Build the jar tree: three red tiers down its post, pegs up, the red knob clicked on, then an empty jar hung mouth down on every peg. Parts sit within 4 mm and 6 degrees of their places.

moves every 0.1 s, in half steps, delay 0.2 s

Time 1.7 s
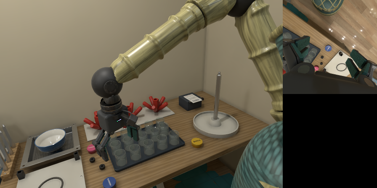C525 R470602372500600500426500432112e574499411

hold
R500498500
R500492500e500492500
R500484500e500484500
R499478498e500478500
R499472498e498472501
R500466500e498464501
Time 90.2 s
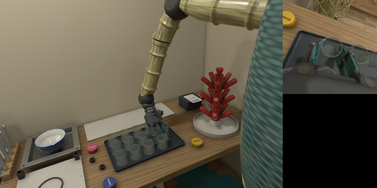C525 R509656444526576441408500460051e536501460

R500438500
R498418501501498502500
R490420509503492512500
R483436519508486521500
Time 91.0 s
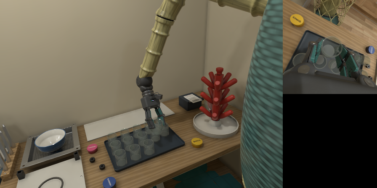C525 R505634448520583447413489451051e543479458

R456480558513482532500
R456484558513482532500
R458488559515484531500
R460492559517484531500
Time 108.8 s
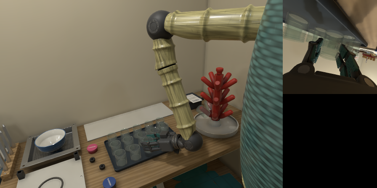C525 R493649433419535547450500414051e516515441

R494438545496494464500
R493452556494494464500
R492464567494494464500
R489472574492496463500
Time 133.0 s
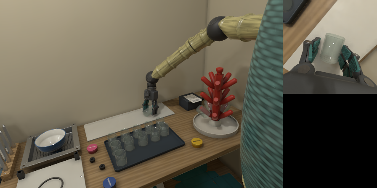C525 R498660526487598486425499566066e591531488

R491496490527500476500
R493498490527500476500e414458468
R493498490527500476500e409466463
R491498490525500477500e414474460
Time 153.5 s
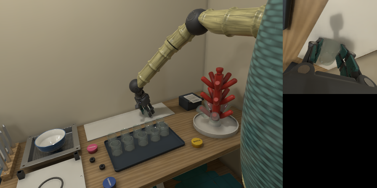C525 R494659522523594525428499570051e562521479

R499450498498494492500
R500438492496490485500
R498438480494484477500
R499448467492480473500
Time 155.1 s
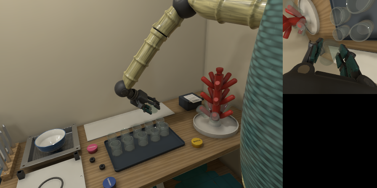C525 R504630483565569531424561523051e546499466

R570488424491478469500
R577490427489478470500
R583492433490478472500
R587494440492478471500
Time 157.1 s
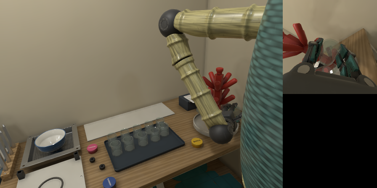C525 R601625448556510582528591470051e529520455

R543502527494476472500e474568466
R535504528494478472500e487564477
R524506527494478472500
R510504520495480476500
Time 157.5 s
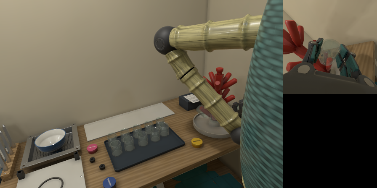C525 R613625454541504591552581473051e522535448

R501502512495486483500
R498502507497490488500
R497502503
hold
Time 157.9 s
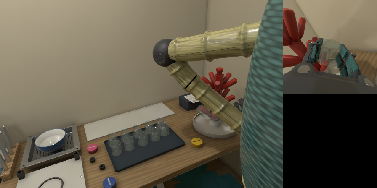C525 R617626459528501596569569479051e520545443

hold
hold
R495506504
R488514510
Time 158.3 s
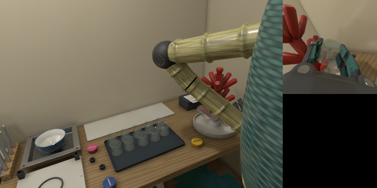C525 R616627459526501597571568480051e520546442

R478528519499502498500
R470538527
R469542529500500500500
R473540524
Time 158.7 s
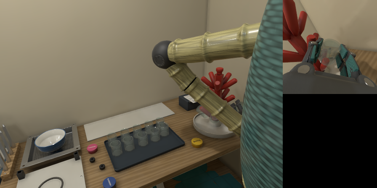C525 R615629461526501596571568480051e519546442

R482534517
R487530512
R491520507
R495512504
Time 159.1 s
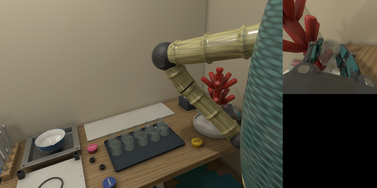C525 R608639467527501596571567480051e519548441

hold
hold
hold
R499498498500500500511
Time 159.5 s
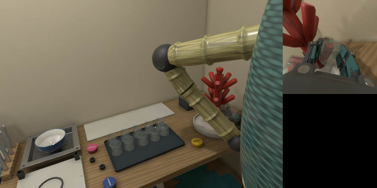C525 R607642468527501596571567480051e519549441

hold
hold
R500500500
hold
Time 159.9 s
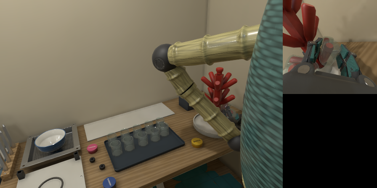C525 R607642468527501596571567479062e519549441

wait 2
R503494487
R505486472
R508474448501500502500e496502495
R509464429502502506500
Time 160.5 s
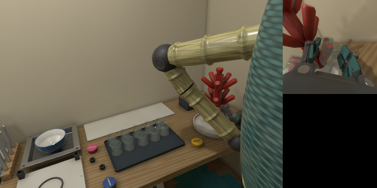C525 R607642468527501596571567480062e519549440

R495460429505504517500
R475462440506506529500
R454464455508508535500
R438466465508508537500
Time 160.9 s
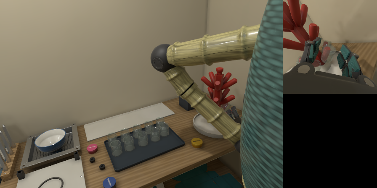C525 R608635454528502596566572479062e517548439

R425468475506508538500
R416470482506508536500e490402501
R407470486506510536500
R404474489504510538500
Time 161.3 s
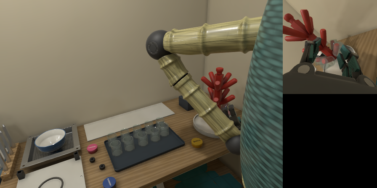C525 R595627445533506594543588480062e514532437

R400476491504510538500
R396474494504510536500
R395476494504510536500
R395480496504510536500e514428498
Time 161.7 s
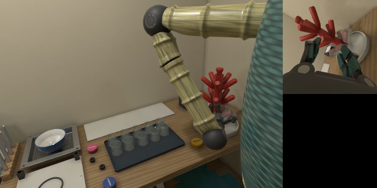C525 R577622442537512592518596480062e513510436

R393482497504510536500e517438501
R391482497504512536500
R391482497504512536500
R391484497504512536500
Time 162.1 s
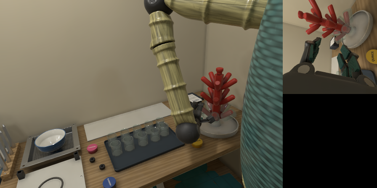C525 R551617441541521589486598483062e516494436

R391486497502512537500
R393490497501512535500
R396492498501514535500
R396492498504514536500
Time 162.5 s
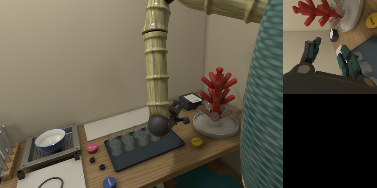C525 R527613440543530585459590488062e519485435

R399494495503514534500
R399498495503514534500
R401502494504516536500
R403506496504516536500
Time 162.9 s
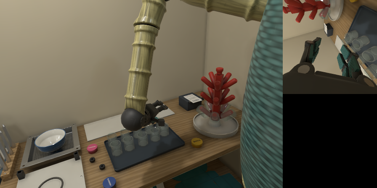C525 R505611439543540581436577496062e519482434

R405508495503514534500
R412510496503514534500
R415514495503516534500
R419520493503516534500
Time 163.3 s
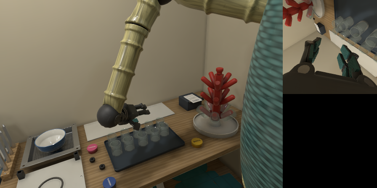C525 R483612438541549577418557508062e516485432

R424526494505516534500
R428534493505518534500
R434542494505518534500
R445550495505518534500e484556496
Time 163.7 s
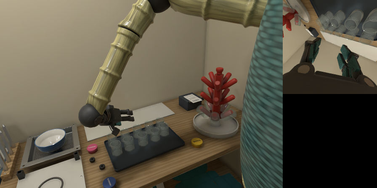C525 R467615437538556574409537519062e513492430

R457560495505516532500e497574518
R470564498506514528500e499578519
R484556500503512520500e498554507
R493540498504506513500e499534502
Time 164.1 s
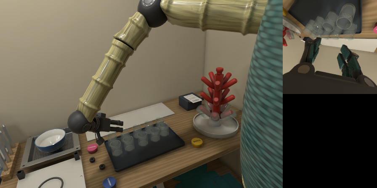C525 R453627435534562570407511536062e510505430

R499518496502502508500e501512502
R502506499
hold
hold
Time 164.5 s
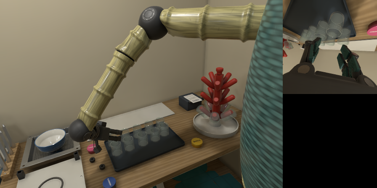C525 R450636435532564570409500542062e509514431

R500512500
R502528499
R502550499
R500564500
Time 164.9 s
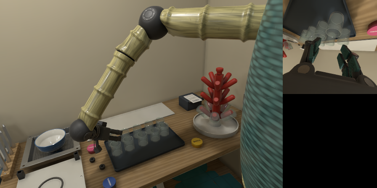C525 R450637435531564570409500541062e509514431

R499564498
R500552500
R500536500e502538501
R501522498e507532509
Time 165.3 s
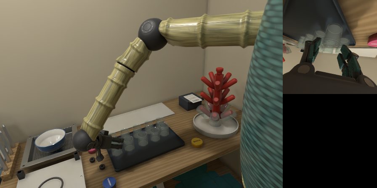C525 R451649435532564570409500542062e508525429

R500510500
hold
hold
hold
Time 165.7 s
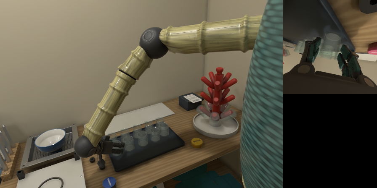C525 R451655435532564570409500541062e508531429

R502500499500500500479
hold
hold
hold
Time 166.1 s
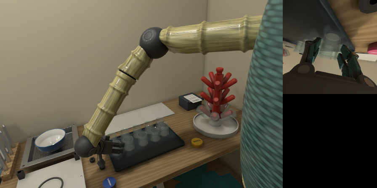C525 R451655435532564570409500541058e508531429

hold
hold
R500486500
R500468500
R498440501502504506500
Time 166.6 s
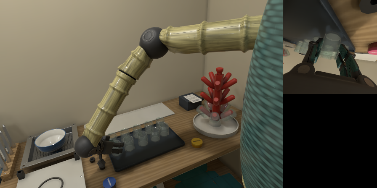C525 R451655435532564570409500541050e508531429

R496420499504508513500
R491416507502512522500
R492424515502516529500
R495438526499516534500
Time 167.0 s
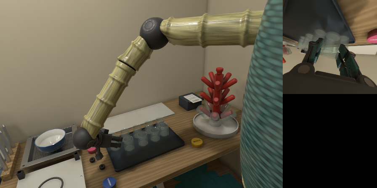C525 R450643435530565570410494544050e510521432

R502452537497514534500
R511464547493514533500
R517474553491514534500
R523482560489514534500
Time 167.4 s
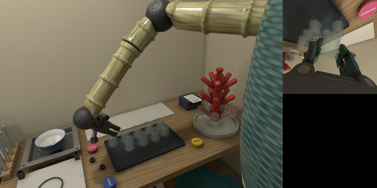C525 R449629441521572566420474553050e517507441

R528490563486514533500
R531496568486512531500
R534500569484512531500
R537504573484514531500
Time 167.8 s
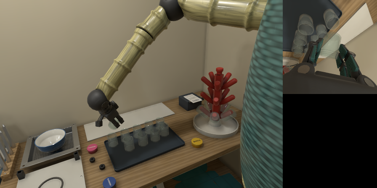C525 R453625452509580560433461563050e533500457

R537508573483512530500
R539512574481512530500
R541514572481514530500
R541516574481514530500e611530554
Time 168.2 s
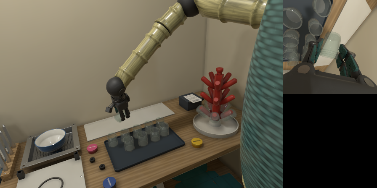C525 R461625467495587549450455574050e554499472

R541518574479512529500e613538549
R541520572479512529500e611538542
R543522571481514528500e607542534
R542526567481516528500e603544527
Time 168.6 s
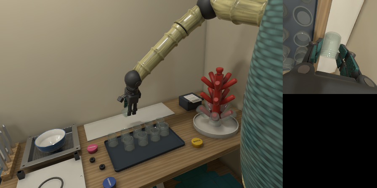C525 R471629486477591536470459586050e578505484

R539528566478516527500
R539530564478514527500
R536532561478514527500
R532536555478516527500
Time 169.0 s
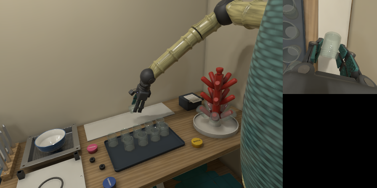C525 R480635501462589525488469594050e600515490

R530538548478516525500
R525542537478516525500
R516542529479514522500
R512542520484512519500
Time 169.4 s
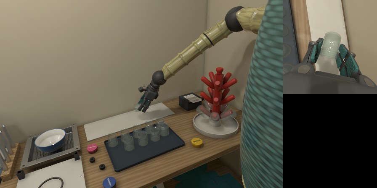C525 R488643514447584515504485599050e614524492

R505540509489510513500
R500540500494506508500
R498536499
R499528498
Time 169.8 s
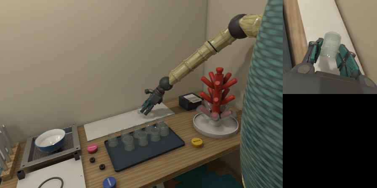C525 R491653518437577510515499599050e618533492

R498516501
hold
hold
R501504498499500498516
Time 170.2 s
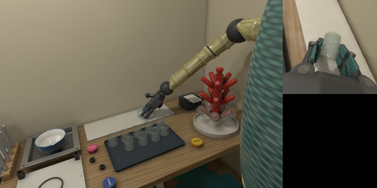C525 R490659519436576510516500599050e616537491

hold
hold
hold
hold
